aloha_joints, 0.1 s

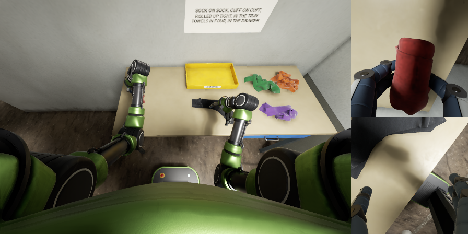R joints 16 -1 122 31 -93 136, 468 -272 973, 0 0 -100, -79 -61 0, 126, tips 0 -75 145, 12 74 147, -12 74 146. L joints -5 25 90 -44 -110 -95, 618 248 993, 11 1 -99, -8 100 0, 23, tips 0 21 146, 12 -19 147, -12 -19 147. Torso joints 688. Base. Head 0 63. Camera 97 -1 1674, 45 0 -89, 0 -100 0
[-0.088, 0.431, 1.577, -0.765, -1.919, -1.662, 0.18, 0.000, 0.021, 0.146, 0.012, -0.019, 0.147, -0.012, -0.019, 0.147, 0.277, -0.024, 2.132, 0.542, -1.631, 2.378, 1.00, 0.000, -0.075, 0.145, 0.012, 0.074, 0.147, -0.012, 0.074, 0.146, 0.688, 0.000, 0.000, 0.000, 0.000, 1.100]

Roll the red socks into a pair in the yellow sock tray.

[-0.089, 0.432, 1.577, -0.762, -1.916, -1.657, 0.16, 0.000, 0.019, 0.145, 0.012, -0.018, 0.146, -0.012, -0.018, 0.146, 0.285, -0.026, 2.135, 0.544, -1.637, 2.373, 1.00, 0.000, -0.075, 0.146, 0.012, 0.074, 0.147, -0.012, 0.074, 0.146, 0.688, 0.000, 0.000, 0.000, 0.001, 1.099]
